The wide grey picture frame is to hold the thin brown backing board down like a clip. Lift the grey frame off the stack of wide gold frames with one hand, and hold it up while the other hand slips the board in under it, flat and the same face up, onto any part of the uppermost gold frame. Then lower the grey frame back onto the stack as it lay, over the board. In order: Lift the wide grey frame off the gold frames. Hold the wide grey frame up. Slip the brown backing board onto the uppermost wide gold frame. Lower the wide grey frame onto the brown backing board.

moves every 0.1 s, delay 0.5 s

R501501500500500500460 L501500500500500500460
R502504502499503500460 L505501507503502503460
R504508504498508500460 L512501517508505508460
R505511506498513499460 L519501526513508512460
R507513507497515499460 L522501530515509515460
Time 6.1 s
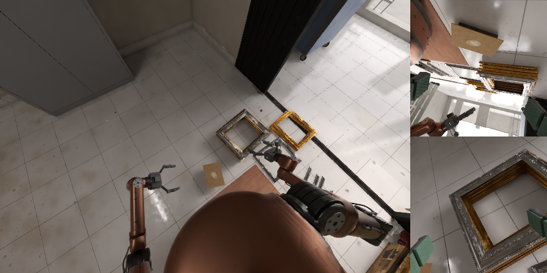C568 R598742329459566563589514543138e656650222 L454742272580556522473502596138e430689174

R507513507497516499460 L523502532516510515460
R507514507497516499460 L523502533516510516462
R507514507497517498500 L523502533516510516500
R507514507497517498500 L524501532516509516500
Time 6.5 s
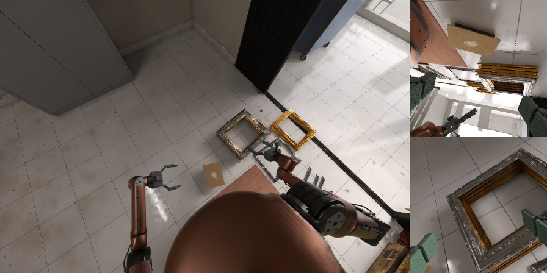C568 R598743330462567564591515539123e655651221 L456742275578558522476496597121e431689176

R507513507497516498500 L523501533516509515500
R507514507497516499500e469527491 L523501533516510515500
R508513507497516499500e467527493 L523502533515510515500
R507514507497516499500 L523502532516510516500
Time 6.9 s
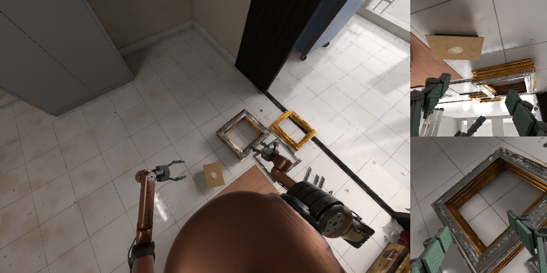C568 R600746332473569567596515523091e648659217 L463743284571566524488478597089e433690181

R507514507497516499500 L524501532516509516500
R507514507497517499500 L523501532516509516500
R506514507497517499500 L523501533516509515500
R507513507497517498500 L523501533516510515500
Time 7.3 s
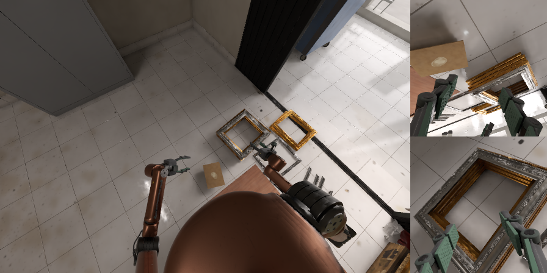C568 R603751335489572568599513502070e639668214 L471743296561574530506458591070e437691187

R507513507496516498500 L523501533516510515500
R507513507496516498500 L523501533516510516500
R507513507497516499500 L524502532516509516500
R506513507497516499500e466520511 L524501532516509515500
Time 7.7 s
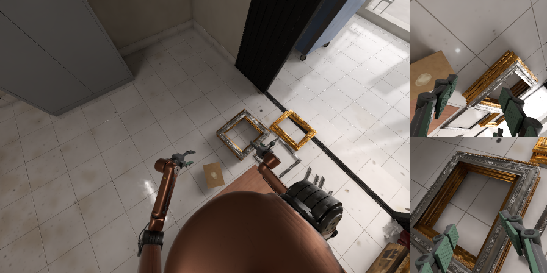C568 R605755337502575567598512483070e628676213 L479744307551578537525446580070e441692193

R507513507497516499500 L524500532516510515500
R507513507497516498500 L523501532516510515500
R507513507497517498500 L523501533516510515500
R507514506497517499500 L523501533517510515500
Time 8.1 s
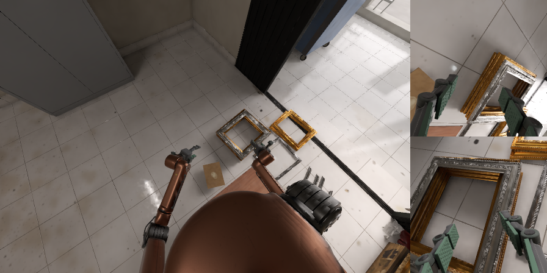C569 R607759339516577562593509465070e618684216 L486744318542579546544439566070e445691200

R506513506497517499500 L524501532517510515500
R507513507497516499500 L524500532516509516500e517496516
R507513507497516498500 L523500532516509516500e518495517
R507513507497516498500 L524501532516510515500
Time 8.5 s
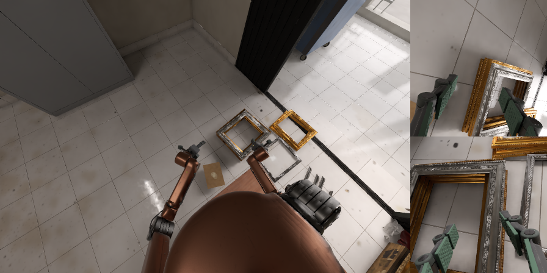C569 R609763341527579555585506448070e608690221 L494744329534576555561437548070e451691206

R505511505497513499500 L519501525513508512500
L512501515
hold
R500501500500501500500
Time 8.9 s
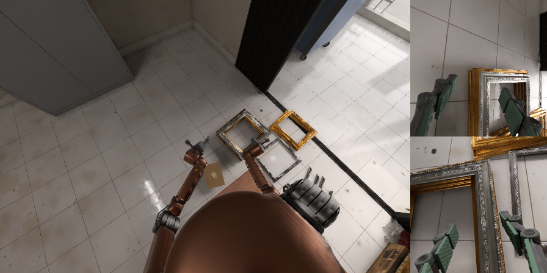C569 R611767343538580546574503433070e600694228 L502744340528570565576442529070e457690212

hold
hold
hold
hold
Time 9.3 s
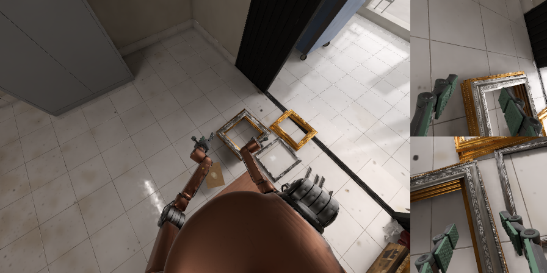C569 R613770345545581538564500423070e593696235 L507744347525565572585450515070e463688217

R501502500
R501503500
hold
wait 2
R503517502500500500485
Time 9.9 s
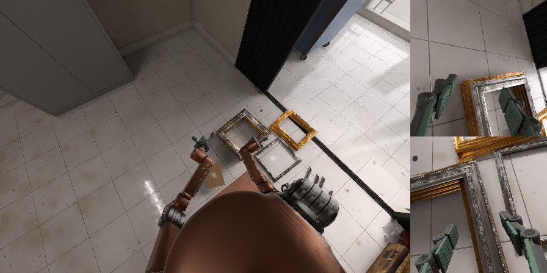C569 R613770345545581538564500423070e593696236 L507744348525564572585450515070e463688218

R505533503
R507544504
R506544504
R505535503e495501512
R503527501e495501508
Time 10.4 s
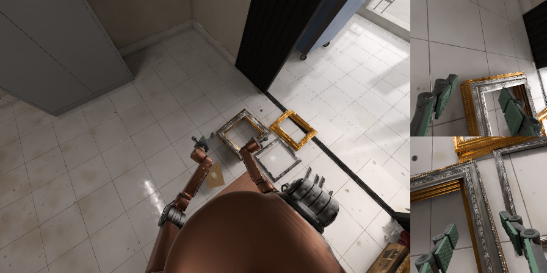C569 R613771345545581538564500423069e593696236 L507744348525565572585450515070e463688217

R501516501e496501504
Re498500500
hold
hold
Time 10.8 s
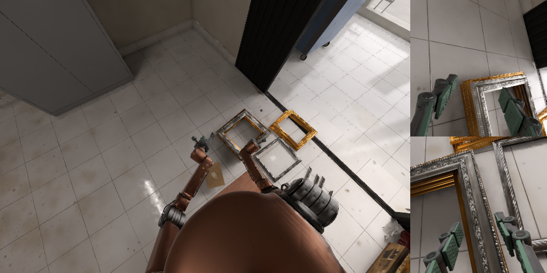C569 R615784346546581537564500423055e593697240 L507744347525565572585450515070e463688217

hold
R501502500500500500460
R501501500500500500460
R500501500500500500460
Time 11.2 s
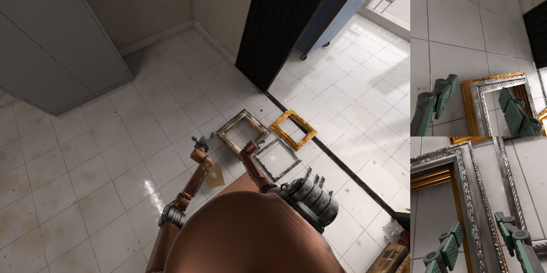C569 R616789346545581538564500423055e591697243 L507744347525565572585450515070e463688217

R500501500500500500460
R500501500500500500490
R500501500500500500490
R500501500500500500490
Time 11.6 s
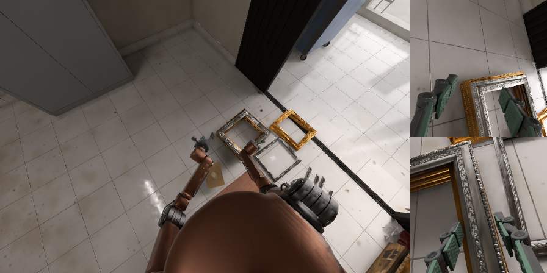C569 R615789346545581538564500423050e591697243 L507744347525565572585450515070e463688217

hold
R500496501499500499500
R499487502496500497500
R498476503493500494500
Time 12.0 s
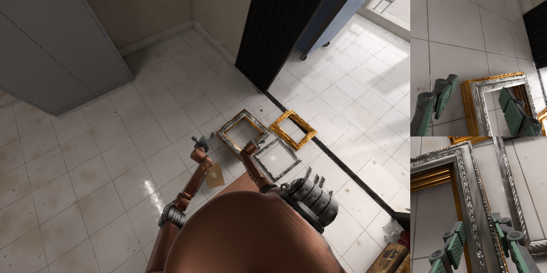C569 R616789346545581538564500423044e591697243 L507744347525565572585450515070e463688217

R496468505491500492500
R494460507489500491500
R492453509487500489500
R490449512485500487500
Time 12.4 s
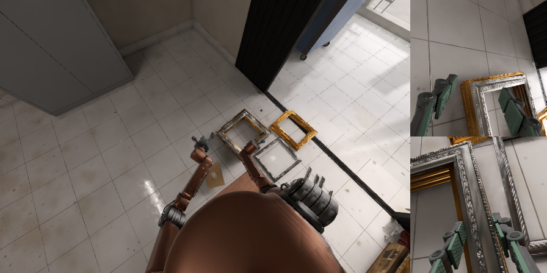C569 R615788346546581537564499423044e591697243 L507744347525565572585450515070e463688217

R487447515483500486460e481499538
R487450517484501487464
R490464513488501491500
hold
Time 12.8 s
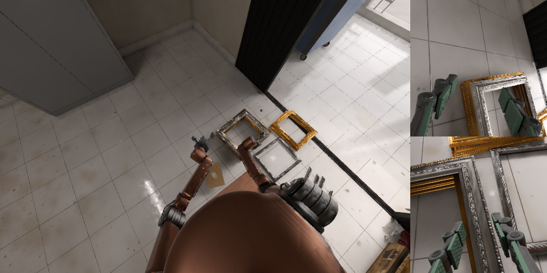C569 R614779348552580530564488424045e590697246 L507744347525565572585450515070e463688217

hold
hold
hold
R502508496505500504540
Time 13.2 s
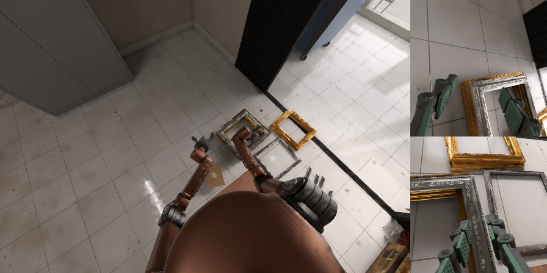C569 R610760353564575515560463429023e586697257 L507744348525565572585450515070e463688217

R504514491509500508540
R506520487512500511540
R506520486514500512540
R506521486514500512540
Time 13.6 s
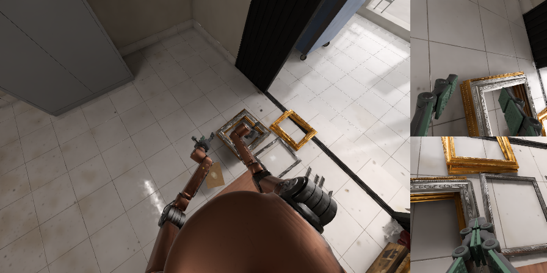C569 R609757354566574512559459430000e584697261 L507744347525565572585450515070e463688217

R506521486515500511540
R505521487515500512540
R505519488514500511533
R504514491510499508500
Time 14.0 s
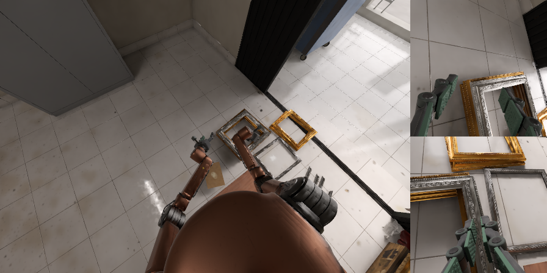C569 R610761351560578519561471427015e586697255 L507744348525564572585450515070e463688217

hold
hold
R500502499500500501500
hold
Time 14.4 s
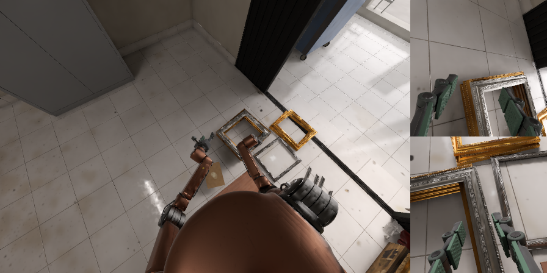C569 R612767347549581532564492423050e590697242 L507744348525565572585450515070e463688218

hold
hold
R503518502500500500485
R505534503
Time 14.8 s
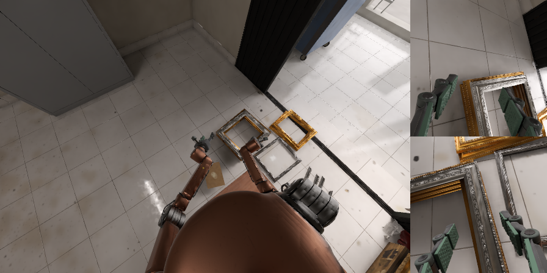C569 R613770345545581538564500424070e592697236 L507744348525565572585450515070e463688218

R507547504e494502515
R506547505
R505538504
R503528502
R501517501
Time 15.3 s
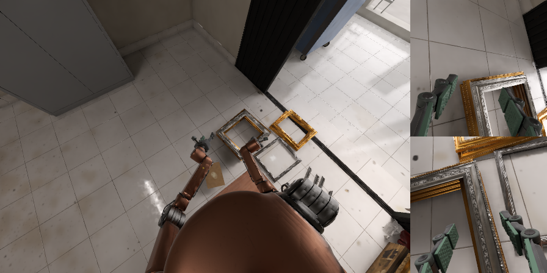C569 R613771345545581538564500423070e593697236 L507744348525564572585450515070e463688218

R500510500
R500504500
hold
hold
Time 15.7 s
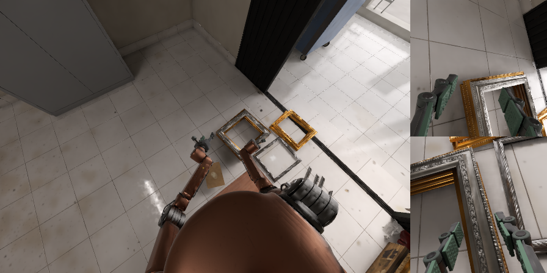C569 R615784346545581538564500423055e591697242 L507744348525565572585450515070e463688218

R500501500500500500460
R500501500500500500460
R500501500500500500460
R500501500500500500460
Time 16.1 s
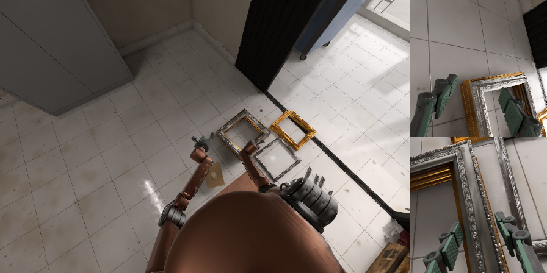C569 R615789347545581538564500424055e590697244 L507744348525565572585450515070e463688218

R500502500500500500460
R500502500500500500490
R500502500500500500490
R500502500500500500490
hold
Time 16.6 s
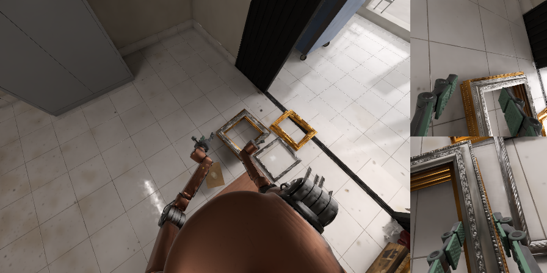C569 R615789347545581538564500424045e591697244 L507744348525565572585450515070e463688218

hold
hold
hold
R500495501498500499500
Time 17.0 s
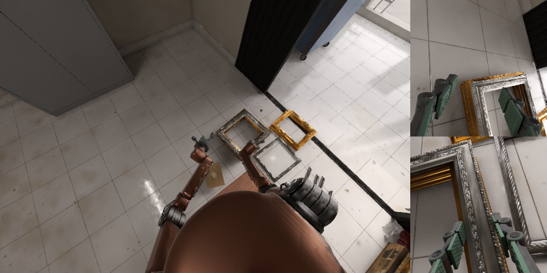C569 R615789347545581538564500424044e591697244 L507744348525565572585450515070e463688218

R499489501496500497500
R499483502495500496500
R498480503494500495500
R498474504493500494500
R496467506491500492500
R494457508488500490500
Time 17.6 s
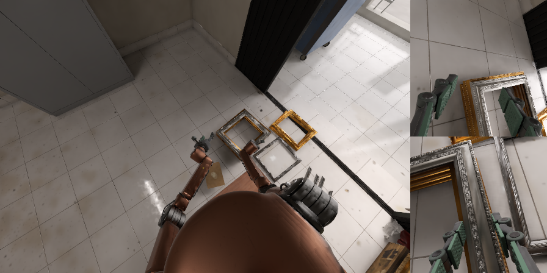C569 R615789347545581537564499423044e590697244 L507745348525565572585450515070e463688218

R490450512486500488500
R487447515485500487500e482500533
R485446517485500487500
R485448518487500488500
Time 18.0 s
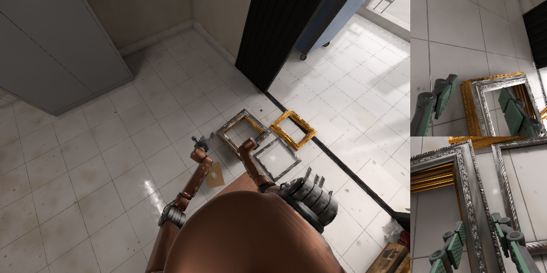C569 R614781348551581531564489424044e590697246 L507744348525565572585450515070e463688217

R486450518489500490500
R487453514493498493500
R488457509497495497500
R486465505500489499500
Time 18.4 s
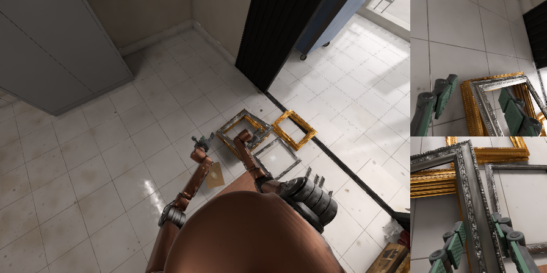C569 R611765351562577517561467428044e586697254 L507744347525565572585450515070e463688217

R484474504501484500500
R481481504501481500500
R480485505501479500500
R479486505501479501500e511502480
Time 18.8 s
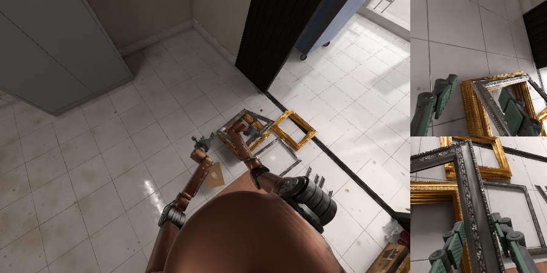C569 R606748356571570508557450435044e581696266 L507744347525565572585450515070e463688217

R480485505501479501500
R479485505501480501500
R479486505501480501500
R479486505501479501500
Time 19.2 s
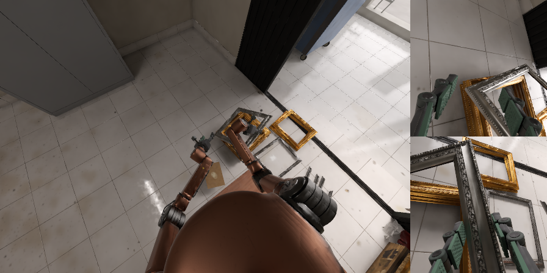C569 R601739358569570520568449447044e584696263 L507744347525565572585450515070e463688217

R479486505501479501500
R480485504501479501500
R479485504501479501500
R479485504500479501500
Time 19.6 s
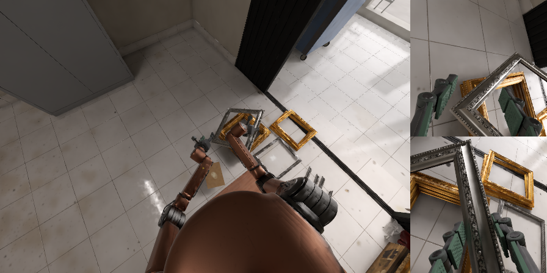C569 R594734360561570537579449465044e589697257 L507744347525565572585450515070e463688217

R479486504500480501500e518495493
R481487504501482501500
R484489504501484501500e522493500
R488491503501487501500e525491505
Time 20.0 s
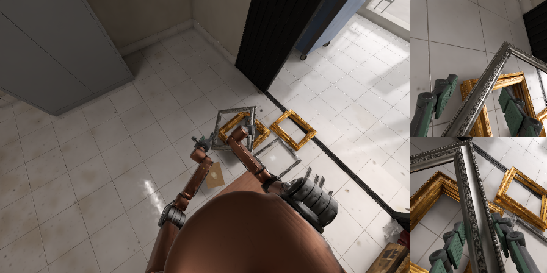C569 R587729361550570551585449486044e596696253 L507744347525564572585450515070e463688217

R492494502500491501500e523491507
Re514494505
R498498500
R499500499500499502500
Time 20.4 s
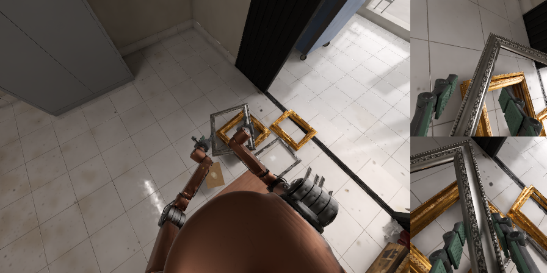C569 R581725363539570560586449504044e603694250 L507744348525565572585450515070e463688217

R500500500
hold
R501500500500500502500
hold
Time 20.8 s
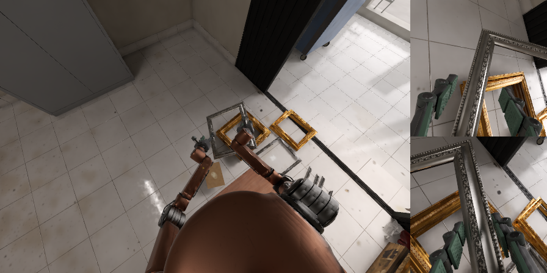C569 R577722364531570565585449514044e610691252 L507744348525565572585450515070e463688217

hold
L508515505500500500490
L516530509
R500500500 L522541513
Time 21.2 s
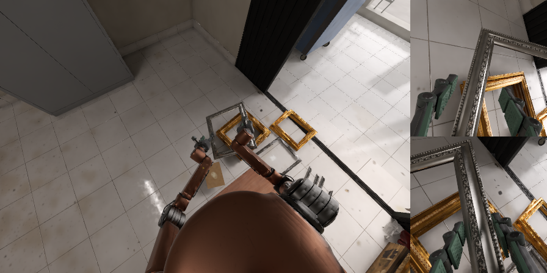C569 R577722363530570565585449515044e611691252 L507744347525565572585450515070e463688217

L522542512
R500499500500500502500 L519535509
L514525505
L509515503
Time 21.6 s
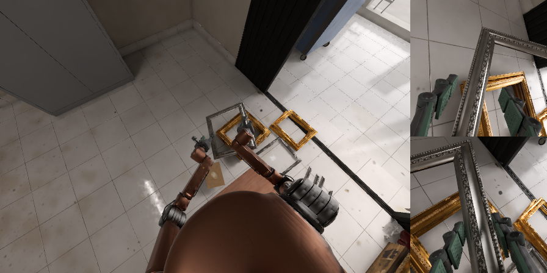C569 R577722364530570565585450515044e611691252 L508747348525565572585450515067e464688218

L505508501500500499500
hold
hold
hold
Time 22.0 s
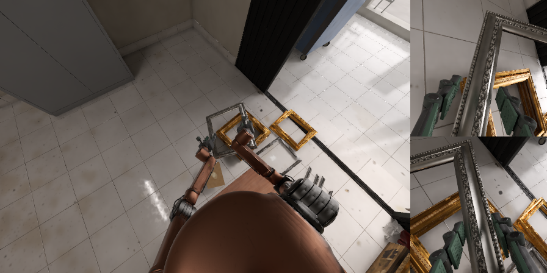C569 R577722363530570565585450515044e611691252 L515759352525564572585450515060e477684225

L500501500500500501460
L500501500500500501460
L500501500500500500460
L500500500500500500460
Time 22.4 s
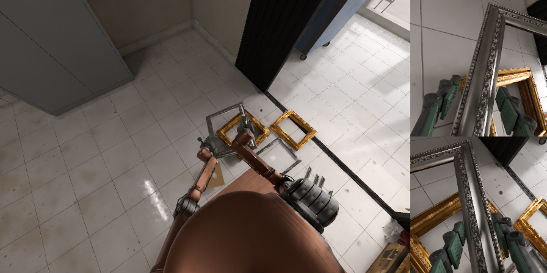C569 R577722363530570565585450515044e611691252 L517762352526564572585449515060e481682227

L500500500500500500460
L500501500500500500490
L501501500500500500490
L501501500500500500490
hold
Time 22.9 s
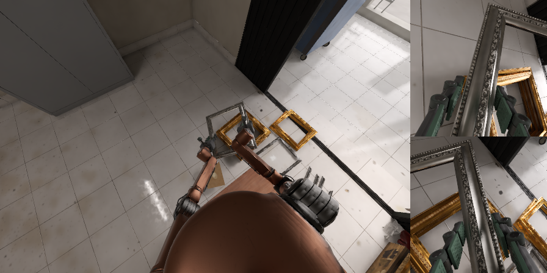C569 R577722363530570565585450515044e611691252 L516762352526564572585449515049e481682227

hold
hold
hold
hold
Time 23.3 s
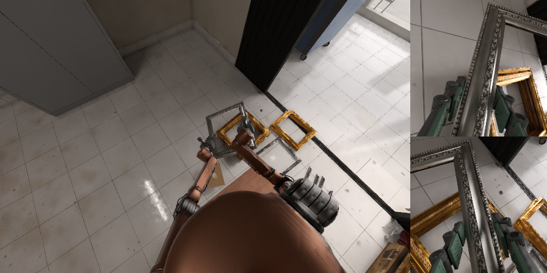C569 R577722363530570565585450515044e611691252 L516762352526564572585449515044e481682227

hold
hold
hold
R500501500500500500520 L501501501
hold
L501501501
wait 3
R496491495
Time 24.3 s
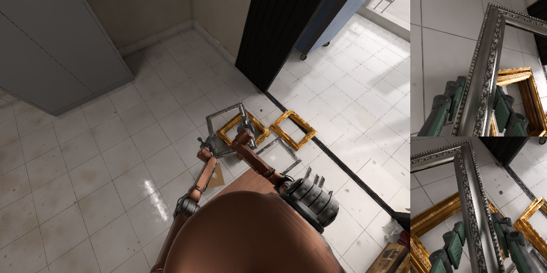C569 R577722363530570565585450515045e611691252 L517762352526565572585449515044e481682227

R486473488
R476462476501498503480e499500502
R471464464502494507500e512495491
R472479453503490511500
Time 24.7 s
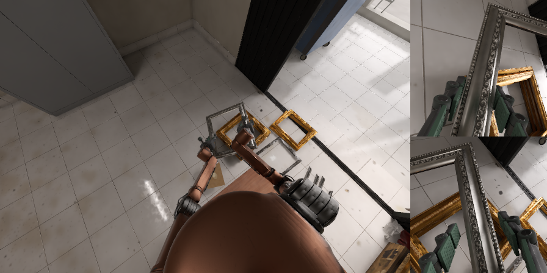C569 R577722364530570565585450515064e611691252 L517762353525565572585450515044e482681228

R474494446504487514500
R476505440504486517500
R479511436503485518500e536472424
R483515432500486519500e536464421
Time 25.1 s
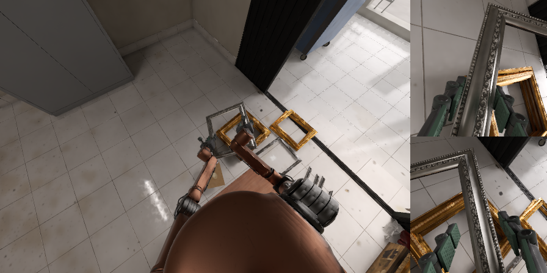C569 R574717361530570565585450515064e610691252 L517762352525565572585450515044e482681228

R487517431498487518500e533458422
R490519430496489518500
R492520430496489517500
R493524431494490518500
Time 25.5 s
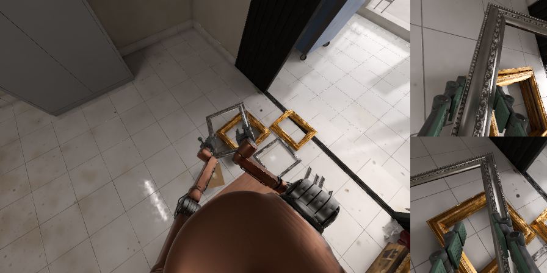C569 R564710344511570571589462524044e620687239 L517762353525565572585450515044e482681228

R493529433493490519500e520447449
R492536438490490519500e517456465
R491543443488490519500
R491548450487491519500 L500500500
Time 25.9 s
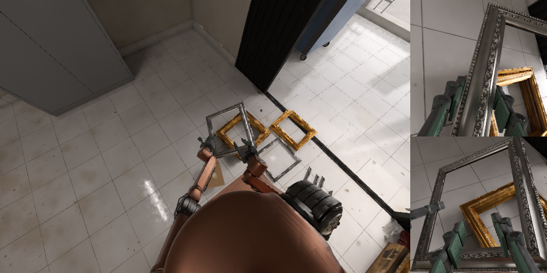C569 R559715322486570570590480538044e631674214 L516762353525565572585450515044e482681228

R492551455485492519500
R493553462484492519500
R493554469483493518500
R494556478482493517500
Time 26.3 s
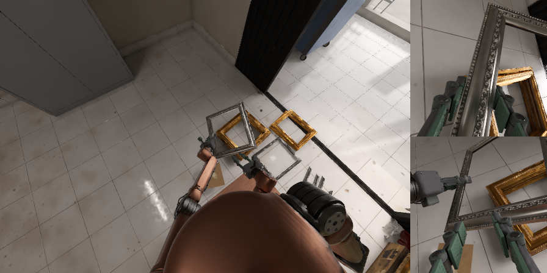C569 R556724300465570562588501548044e638657197 L517762353525565572585450515044e482681229

R495557485481494516500
R496558491481495515500
R497557495480495514500
R499555495480496513500
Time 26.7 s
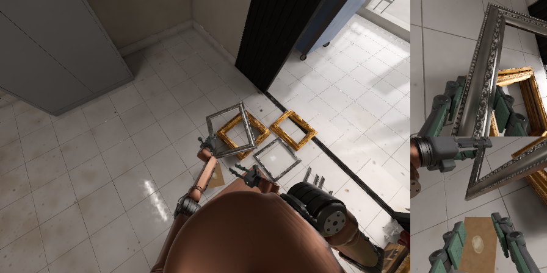C569 R553740284444568547579528554044e645652200 L517762353525565572585450515044e482682228

R502552494479496513500e489521582
R506550491479497512500e482521575
R510546489478497511500e476522567
R513543486478497510500e469525554
